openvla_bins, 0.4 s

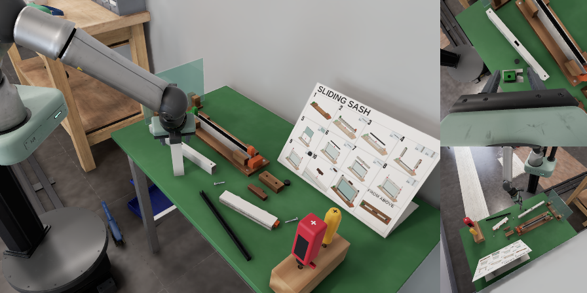R -131 -20 981, -9 36 93, 98 -11 13, 59. Base. Camera 742, 0 -77 -63

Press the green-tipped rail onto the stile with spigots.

128 127 130 128 129 129 45 128 128 128
